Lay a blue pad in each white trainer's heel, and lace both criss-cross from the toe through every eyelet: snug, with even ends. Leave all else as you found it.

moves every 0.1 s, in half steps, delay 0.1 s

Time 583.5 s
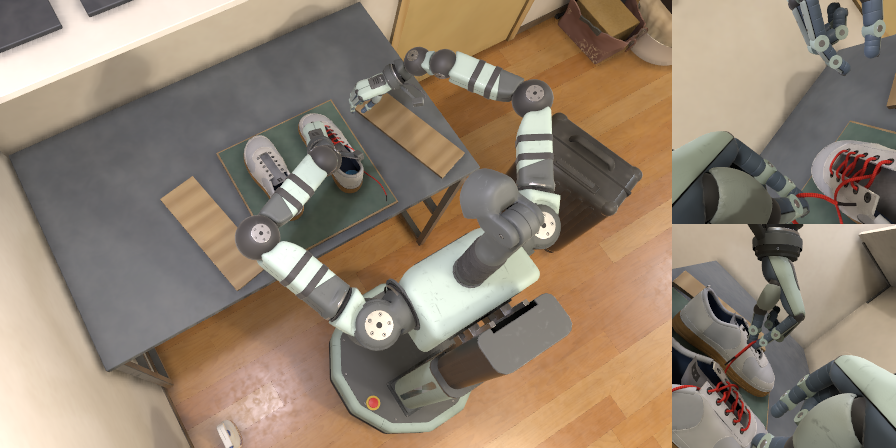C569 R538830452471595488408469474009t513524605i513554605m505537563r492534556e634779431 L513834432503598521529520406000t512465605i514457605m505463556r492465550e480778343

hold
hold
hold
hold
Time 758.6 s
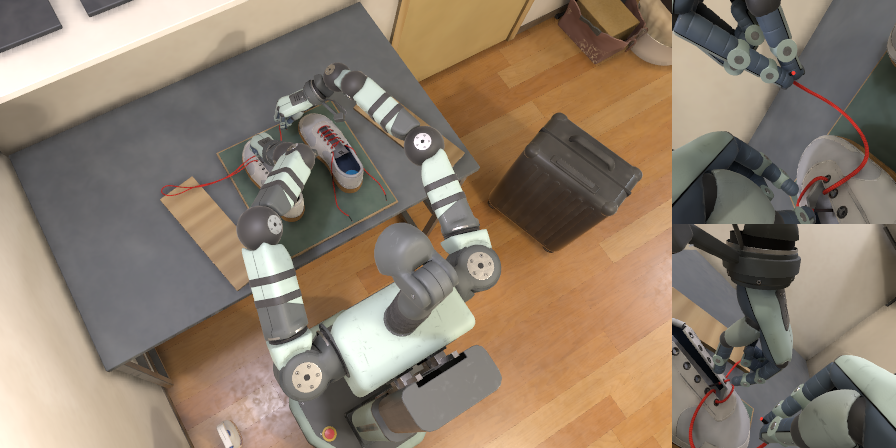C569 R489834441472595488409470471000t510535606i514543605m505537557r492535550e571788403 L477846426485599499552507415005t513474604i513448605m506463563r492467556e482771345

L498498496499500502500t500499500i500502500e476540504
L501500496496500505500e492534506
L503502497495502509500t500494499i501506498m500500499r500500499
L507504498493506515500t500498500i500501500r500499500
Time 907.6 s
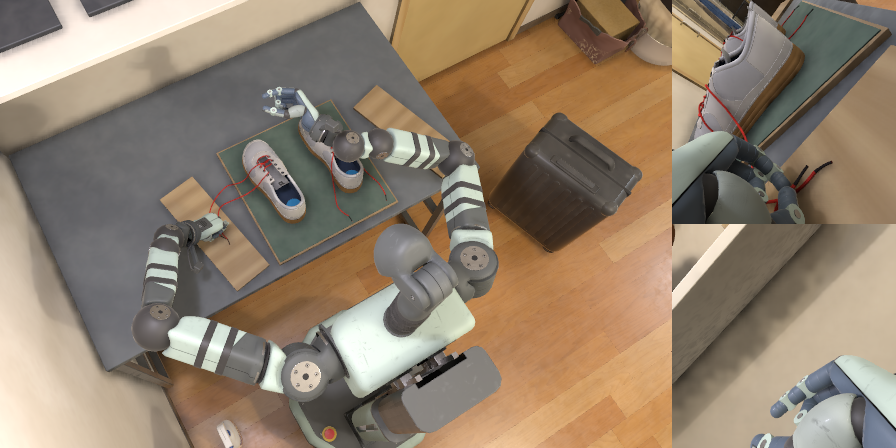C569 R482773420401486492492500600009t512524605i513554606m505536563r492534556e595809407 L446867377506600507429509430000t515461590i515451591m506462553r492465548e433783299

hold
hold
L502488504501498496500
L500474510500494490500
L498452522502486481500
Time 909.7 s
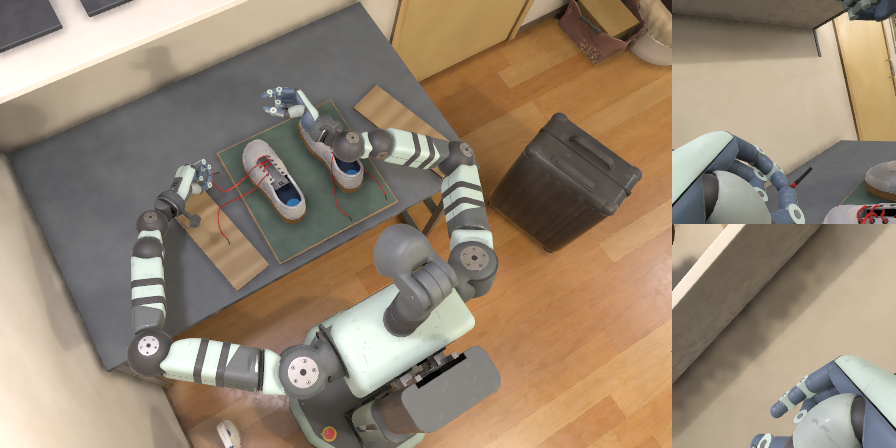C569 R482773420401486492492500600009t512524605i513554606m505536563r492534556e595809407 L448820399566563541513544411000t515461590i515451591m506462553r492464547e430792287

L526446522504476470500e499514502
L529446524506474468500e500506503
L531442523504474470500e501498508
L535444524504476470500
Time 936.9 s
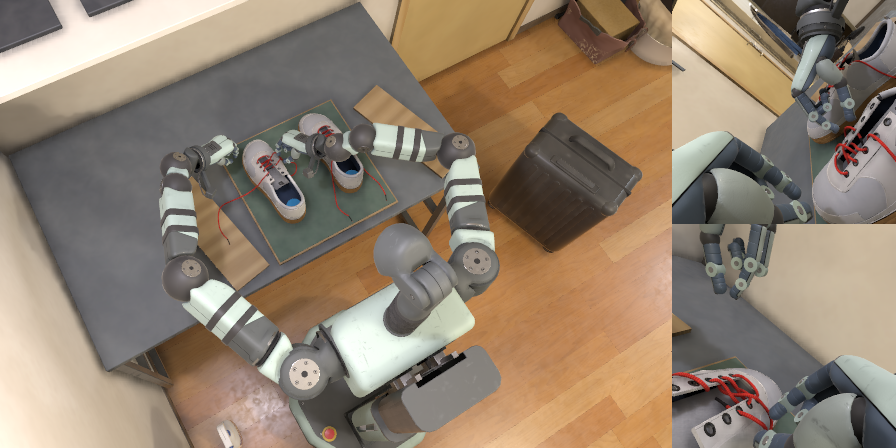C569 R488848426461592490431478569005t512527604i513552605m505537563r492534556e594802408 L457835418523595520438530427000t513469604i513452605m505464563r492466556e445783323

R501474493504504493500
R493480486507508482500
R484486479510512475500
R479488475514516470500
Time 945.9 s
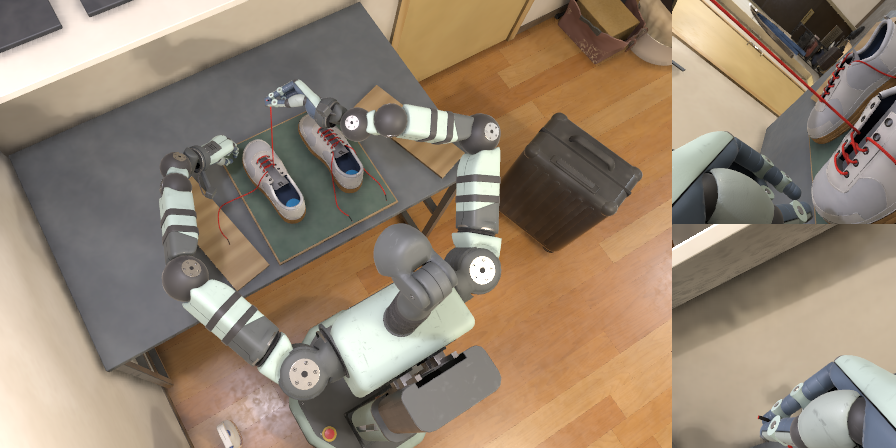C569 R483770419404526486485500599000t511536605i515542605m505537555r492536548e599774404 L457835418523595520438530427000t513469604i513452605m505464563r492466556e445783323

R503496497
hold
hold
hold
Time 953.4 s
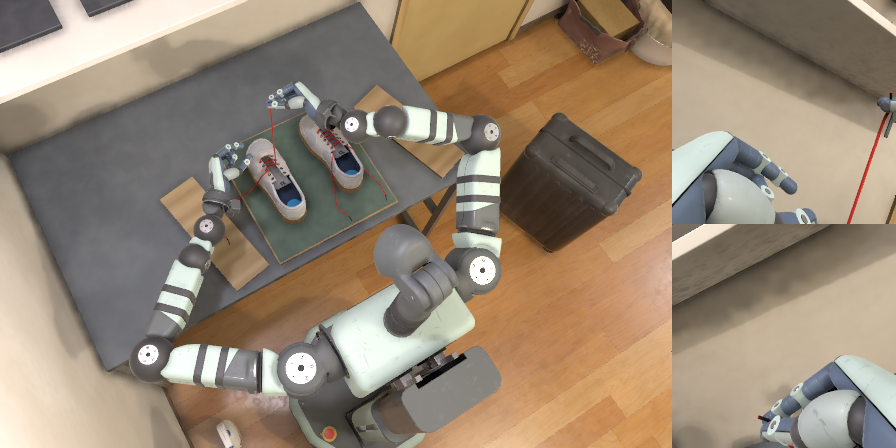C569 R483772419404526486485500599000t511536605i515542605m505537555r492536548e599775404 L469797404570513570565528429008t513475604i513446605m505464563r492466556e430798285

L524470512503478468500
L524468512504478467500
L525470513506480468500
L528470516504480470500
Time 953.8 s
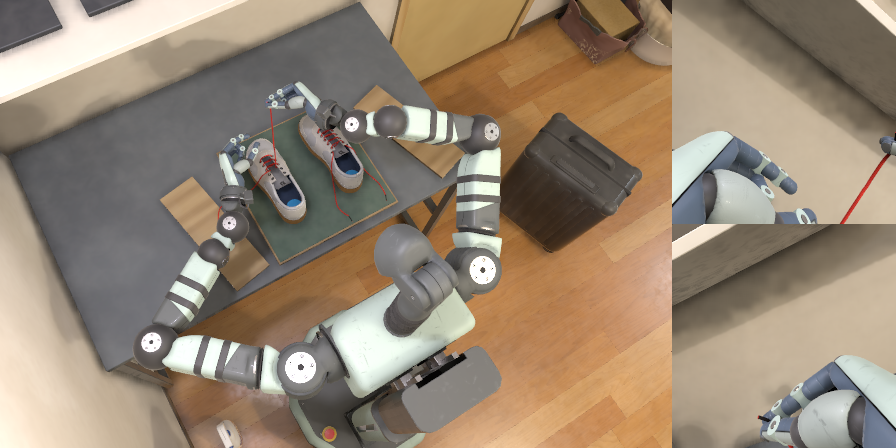C569 R483772419404526486485500599000t511536605i515542605m505537555r492536548e599775404 L473790407560496580580512441008t513475604i513446605m505464563r492466556e430799292

L527472520503482474500
L526478524503488484500
L521488525501494493500
L511494515
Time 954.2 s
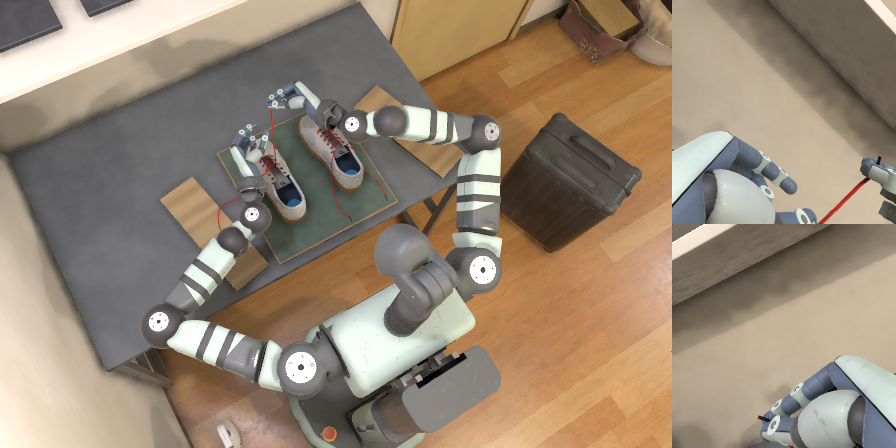C569 R483772419404526486485500599000t511536605i515542605m505537555r492536548e599775404 L478785412550486585586500449008t513475604i513446605m505464563r492466556e433799302

hold
L501498498
hold
hold
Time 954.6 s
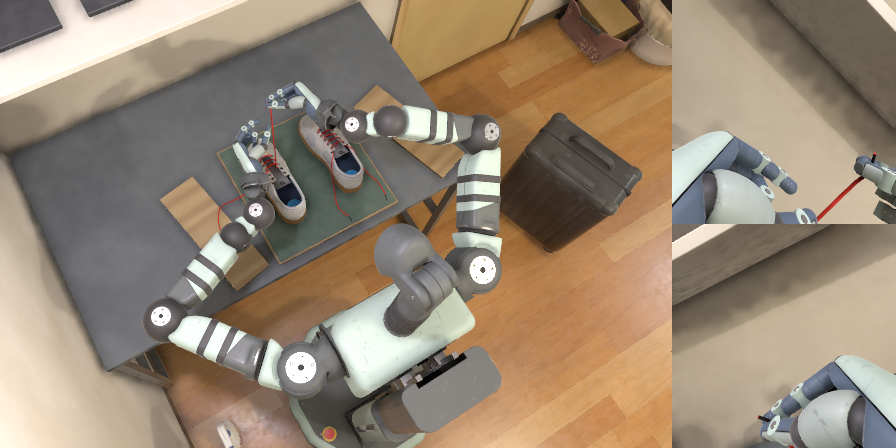C569 R483772419404526486485500599000t511536605i515542605m505537555r492536548e599775404 L479785413550486586586500450008t513475604i513446605m505464563r492466556e434798305

L507496504
L515492510
L523488519
L528486526
L524488525
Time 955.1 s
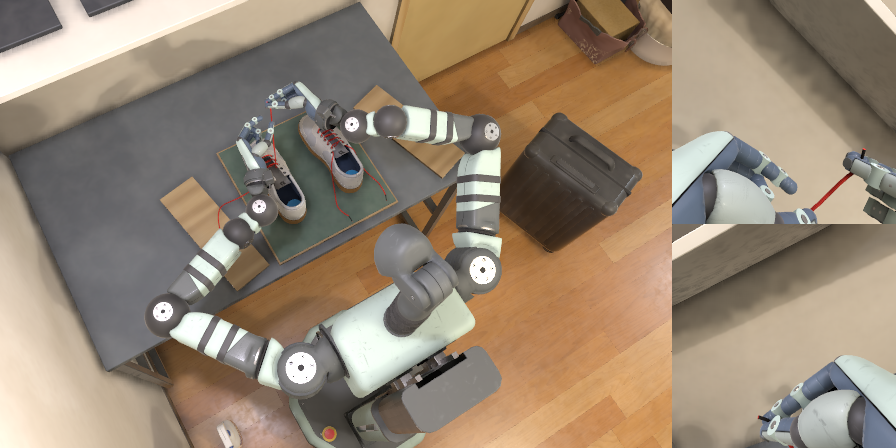C569 R483772419404526486485500599000t511536605i515542605m505537555r492536548e599775404 L481784415550486586586500450008t513475604i513446605m505464563r492466556e435798308

L516494518
L508498509
hold
hold
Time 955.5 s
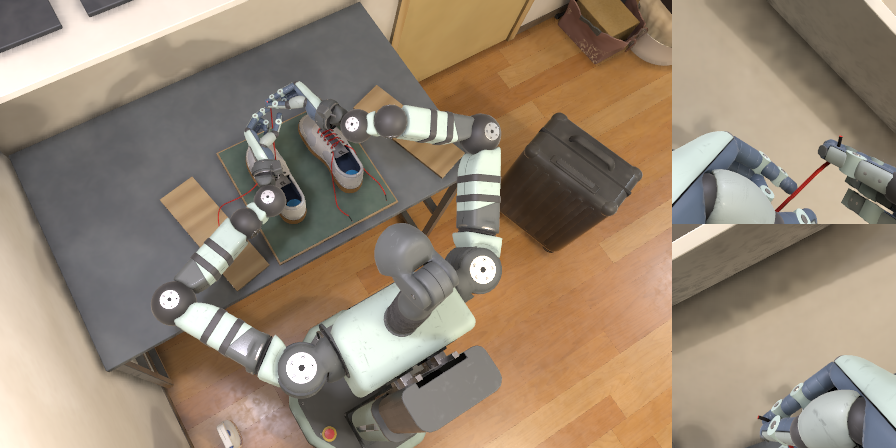C569 R483772419404526486485500599000t511536605i515542605m505537555r492536548e599775404 L485782420550486586586500450008t513475604i513446605m505464563r492466556e438797313

hold
Lt500498500i500501500
Lt500495500i501505500
Lt500495500
Lt500495500i501505500
Lt500495500i500505500
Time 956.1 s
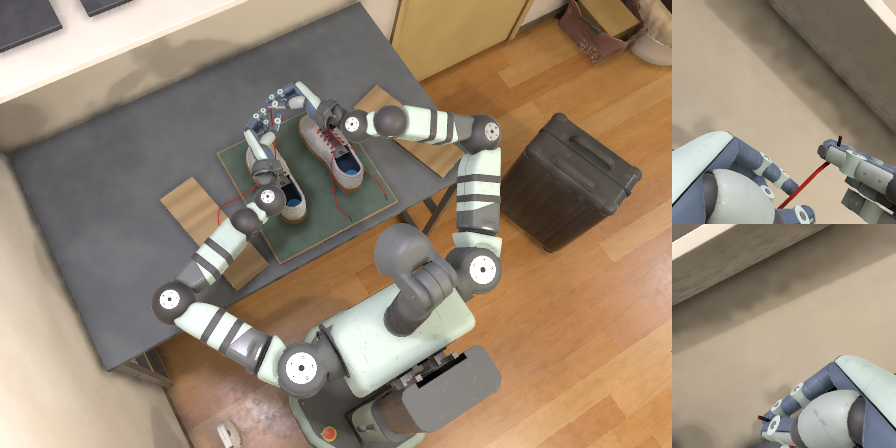C569 R483772419404526486485500599000t511536605i515542605m505537555r492536548e599775404 L485782420550486586586500450003t513472605i513449605m505464563r492466556e438797313

Lt500496500i500505500
Lt499495500i500505500
Lt500495500i501505499
Lt500495500i501505499
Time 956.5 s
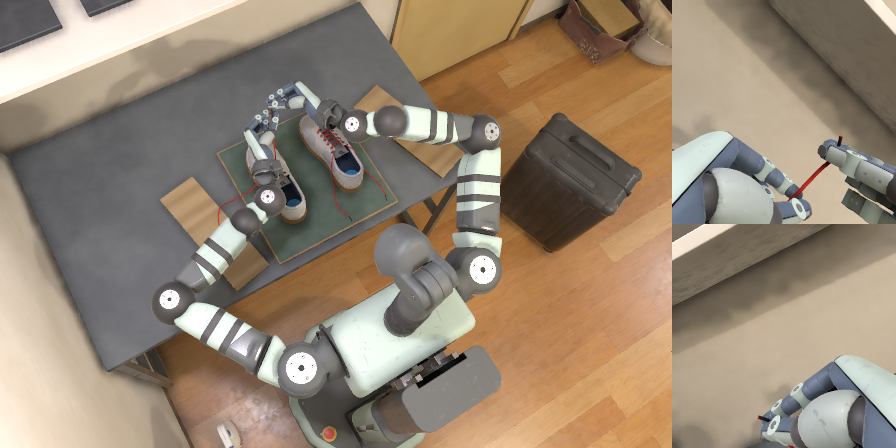C569 R483772419404526486485500599000t511536605i515542605m505537555r492536548e599775404 L485782420550486586586500450000t513467605i514455606m505464563r492466556e438797313

Lt500494500i501505499
Lt500494499
Li500504499
Lt501490497i501509497m500500498r500500498
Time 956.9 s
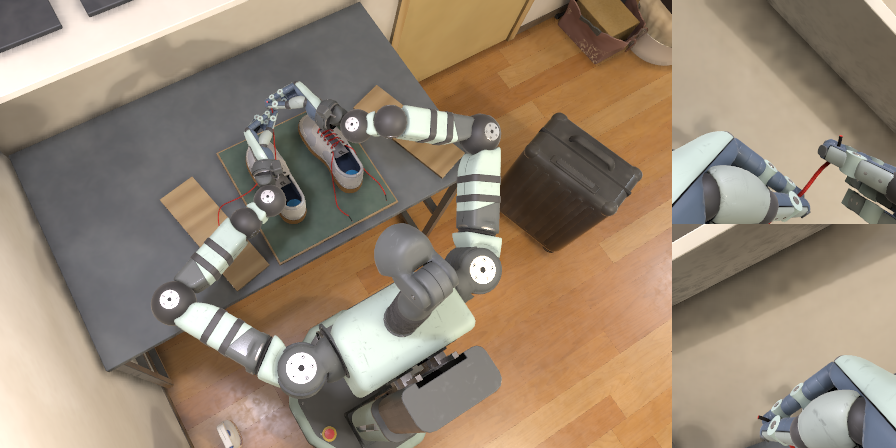C569 R483772419404526486485500599000t511536605i515542605m505537555r492536548e599775404 L485782420550486586586500450000t512465606i514456606m505464563r492466556e438797313

Lm500500497
Lt501490497r500500497
Lm500500497
Lm500500497r500500498
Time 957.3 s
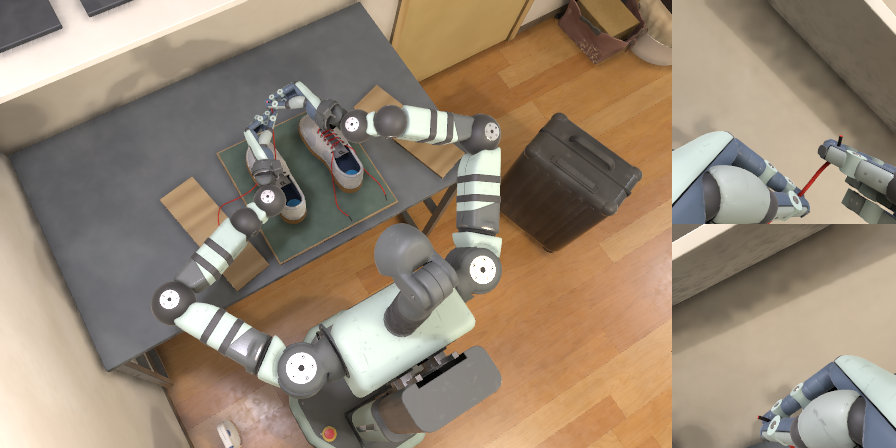C569 R483772419404526486485500599000t511536605i515542605m505537555r492536548e599775404 L485782420550486586586500450000t512464606i514457606m505463560r492466554e438797313

Lr500500498
R508498499t502506498i500495498m500500501r500499501 Lm500500498
R516496500t502496500i499504500m500500505r500499504 Lm500500498r500499498
R527492502t502489499i499511500m500499506r500499505
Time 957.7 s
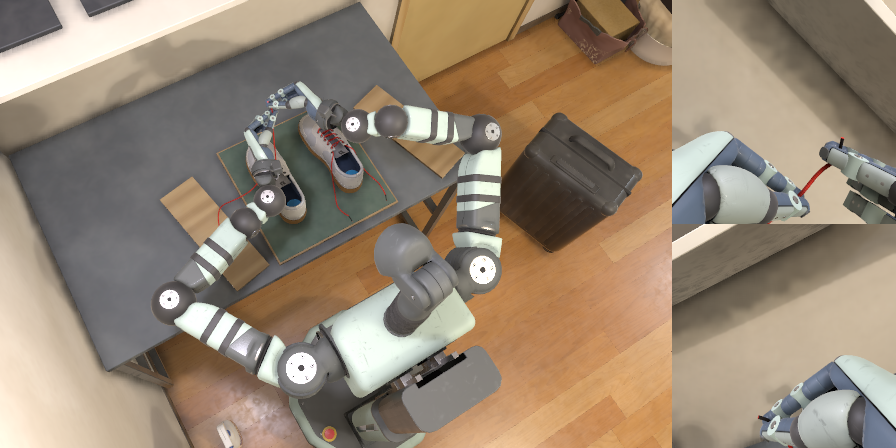C569 R484772419404526486485500599000t511536605i515543605m505537555r492535549e600775404 L485782420550486586586500450000t512464606i514457606m505463557r492466551e438797313

R535490505500498500500t502488499i498512500m500500506r500499505 L500498497
R542502509508492496500t501490499i498510500r500499504 L488502498499500504500e498504493
R545518514518484494500t500495500i499504500 L472508500495502509500e491506482
R537532518523476491500m500500501 L443516503489506517500
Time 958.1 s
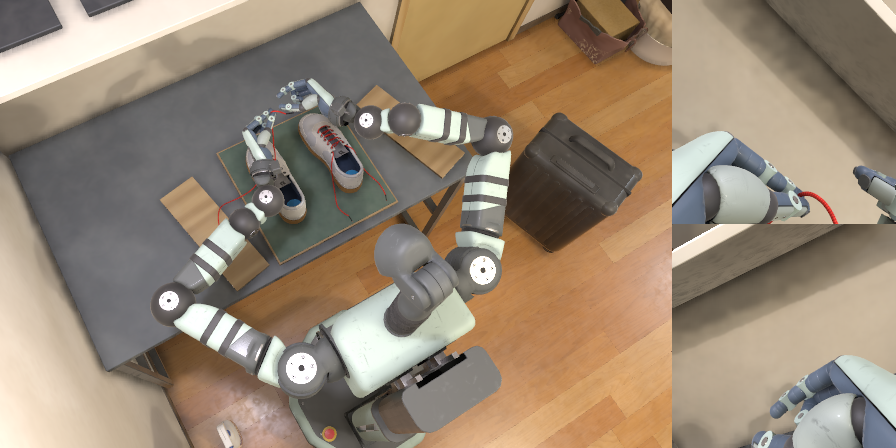C569 R491772421405528483481496598008t513525604i513554605m505537562r492534555e606776404 L483783420550487586586501449000t512464606i514457606m505463556r492465550e437797313

R530538517527474489500 L419524503482508524500
R524542515529474490500e531538500 L402530502481510529500
R523538513529474490500t500501500e524532499 L402532502480510530500
R523540516527474489500e523526498 L415534502479510532500
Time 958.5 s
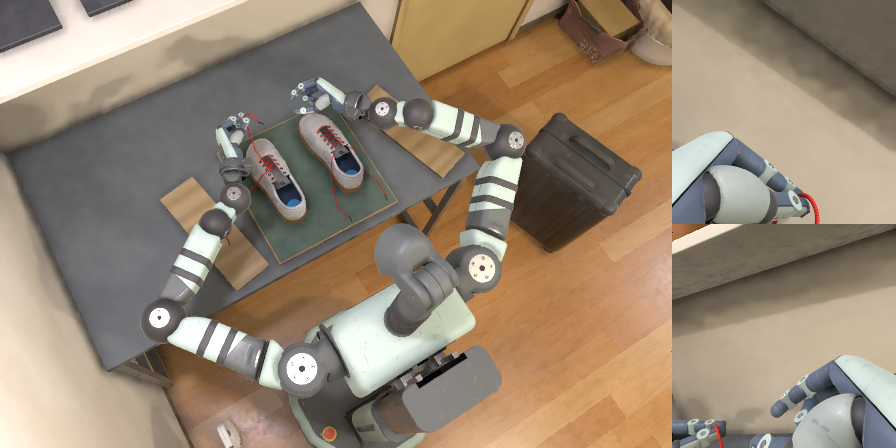C569 R497779424411537474466482592009t513523605i513554605m505537562r492534556e616783404 L470788421555504583583508445000t512464606i514457606m505463556r492465550e434795304

R524540518527474489500e517520498 L433534499479510532500
R524542515527474489500 L454536496479510532500
R521538512526472490500 L468538494479510532500
R517540511527472489500 L477538494479510532500
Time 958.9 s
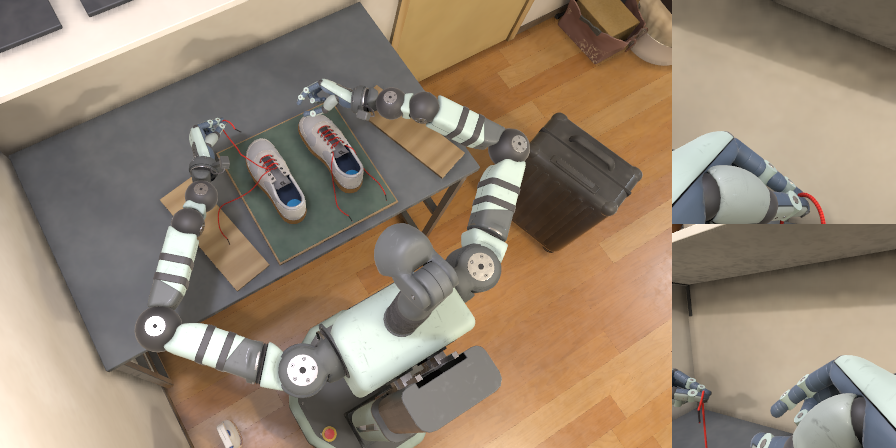C569 R503789428421551466446467577008t513524605i513554605m505537562r492534556e620787403 L454797422557531576575519436000t512464606i514457606m505463556r492465550e432792299

R515540510527474489500 L484538492479510532500
R511540509529474490500 L491538492479510532500
R509540508529474490500 L495538491479510532500
R505540504526474490500 L496540492480510530500
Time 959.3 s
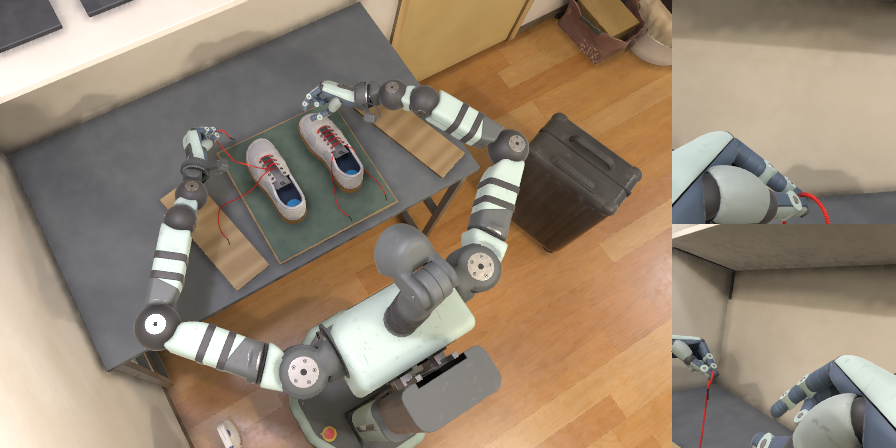C569 R505797430431563464432459560008t513524605i513554605m505537562r492534556e620788403 L451805420553552567566525429000t512464606i514457606m505463556r492465550e433788300

R502540504527474489500 L496540492480510530500
R497540503527474489500 L499540492479510532500
R494540501527476489500 L503540490479510532500
R490540497527474489500 L509540489479510532500e509490523
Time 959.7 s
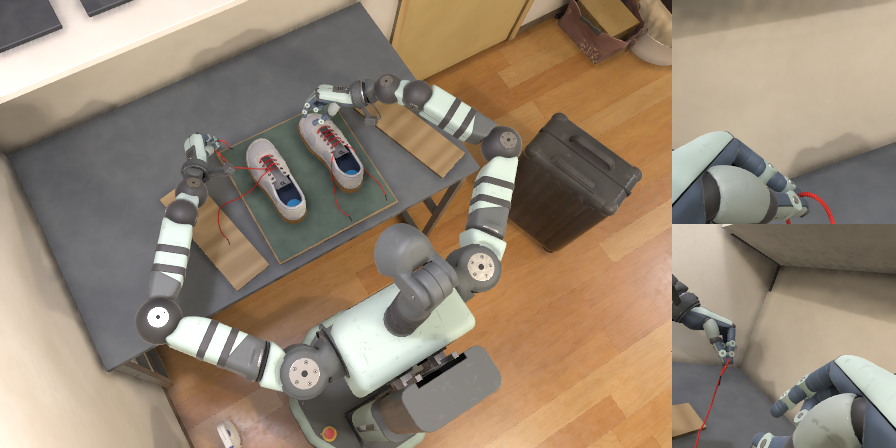C569 R506808431444576466418455535008t513524605i513554605m505537562r492534556e616787404 L450816419542574554553528420000t512464606i514457606m505463556r492465550e434785302

R487542497529474490500 L515540489479510532500
R483542496526474490500 L525538489480510530500
R479544493527476489500 L534538487480510530500
R479542491527476489500 L548534485479510529500
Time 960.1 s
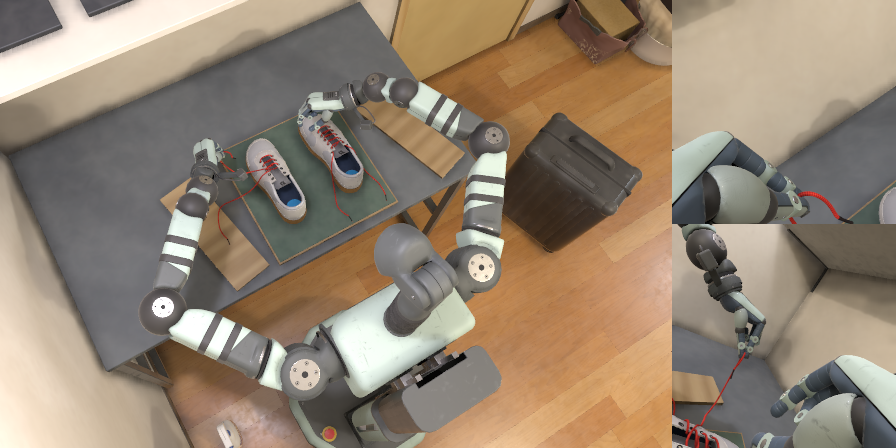C569 R503817431456586472410457510008t513524605i513554605m505537562r492534556e608785406 L453825416527588540541527413000t512464606i514457606m505463556r492465550e436782306

R479542491527474489500 L560530484481508529500
R478540492526474490500 L568526484484508526500
R479538493525476492500 L565524484485508521500
R485530493521482494500 L554520488488506518500
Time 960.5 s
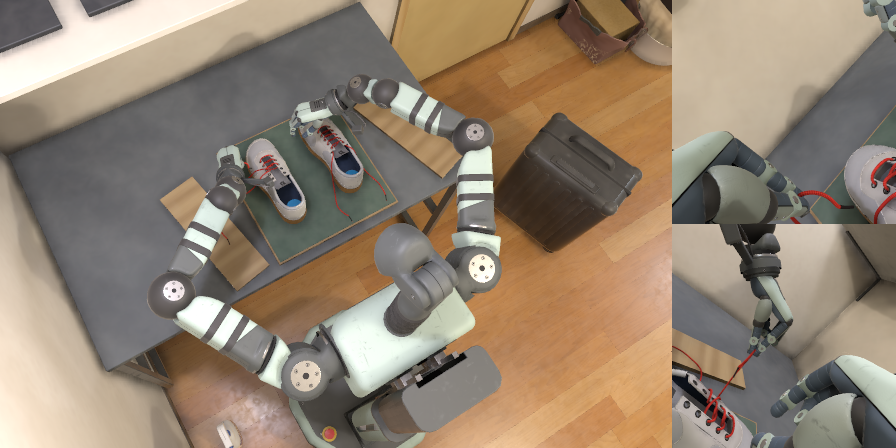C569 R499826430467593483408464486008t513524605i513554605m505537562r492534556e598782406 L464832413511596527531522408000t512464606i514457606m505463556r492465550e440777313

R489520494515488494500 L542514490491504514500
L524506494
hold
L500500497499500502500
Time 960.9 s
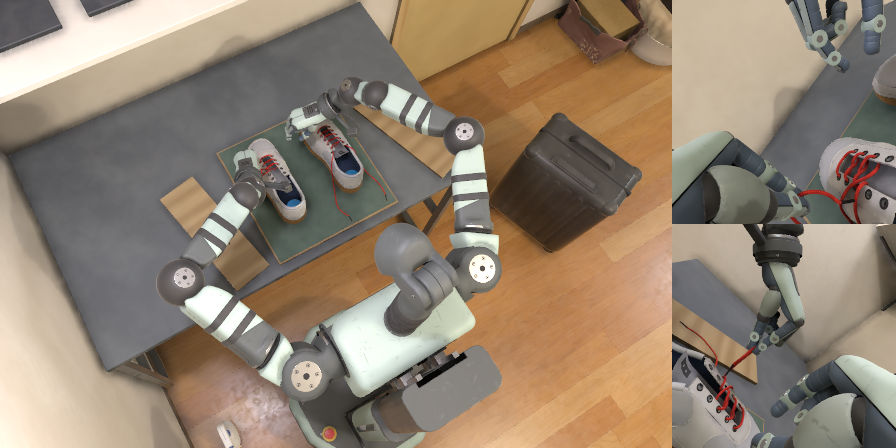C569 R497830430471595489408469476008t513524605i513554605m505537562r492534556e592781406 L471835411503598521527520406000t512464606i514457606m505463556r492465550e445774318

hold
L501498498500500500500
hold
hold
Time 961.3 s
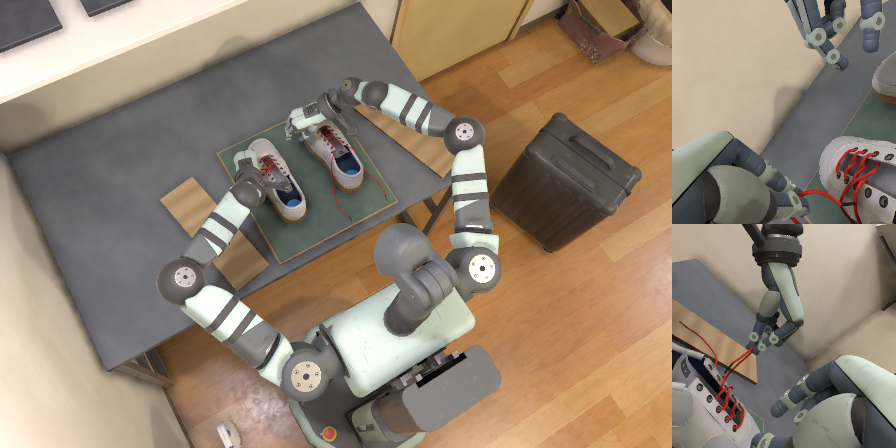C569 R497830430471595489408469476008t513524605i513554605m505537562r492534556e592781406 L471835411503598521527519406000t512464606i514457606m505463556r492465550e445774319

hold
hold
hold
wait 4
L501498498500504497500
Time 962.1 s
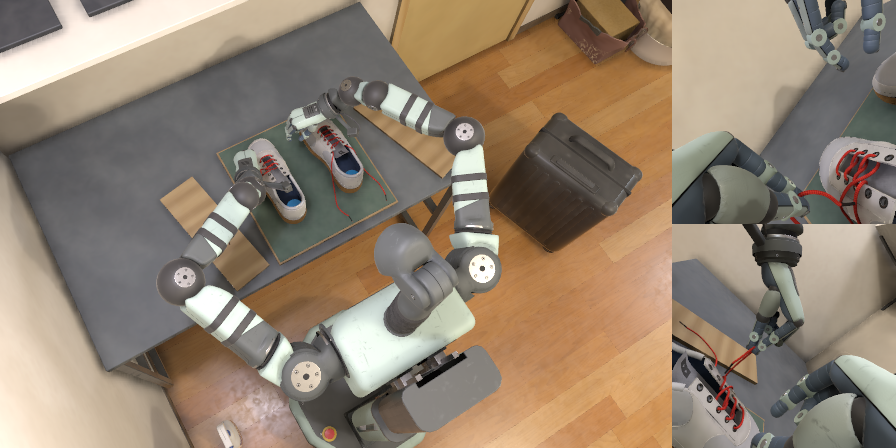C569 R497830430471595488408469476008t513524605i513554605m505537562r492534556e592781406 L471835411503598521527519406000t512464606i514457606m505463556r492465550e445774319

L502498501501510493500
L499496504501520486500e480526481
L498494506502528481500
R500500497 L498492506504532480500
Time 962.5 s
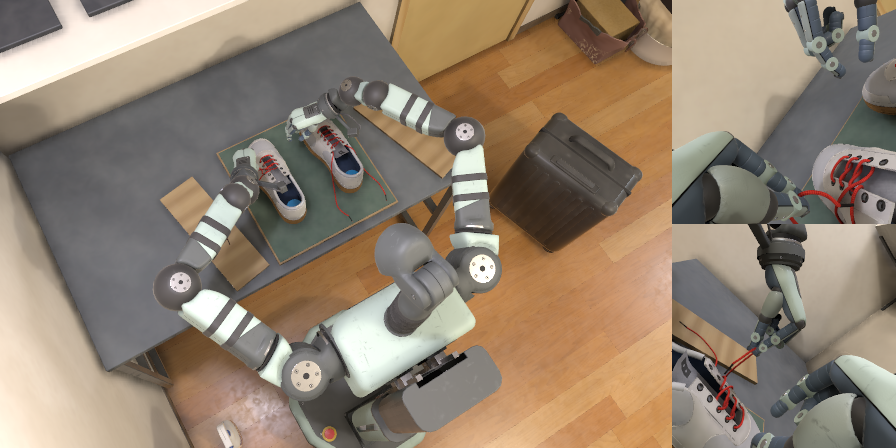C569 R497830430471595488408469476008t513524605i513554605m505537562r492534556e592781406 L471835412512597521519518404000t512464606i514457606m505463556r492465550e443776317

L498492506505532478500
L499494507505530478500
L499498507502526481500
L501504506500520487500
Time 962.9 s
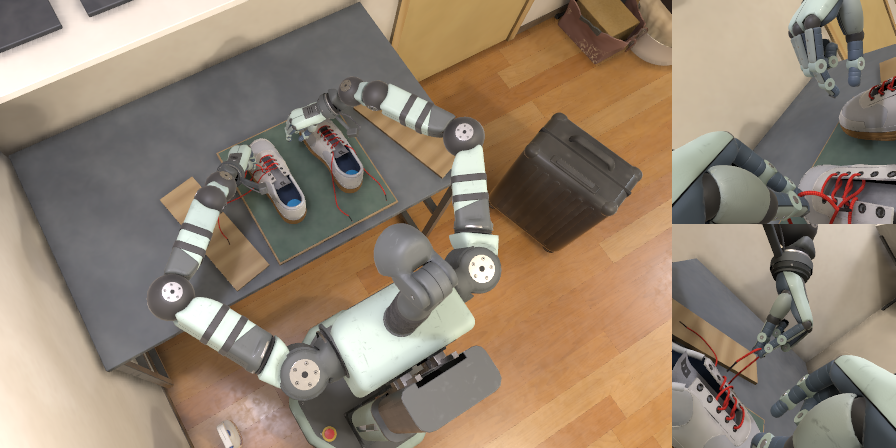C569 R497830430471595489408469476008t513524605i513554605m505537562r492534556e592781406 L471833414530593519500520402000t512464606i514457606m505463556r492465550e439781313

L502508501501510493500
hold
L503502497
hold
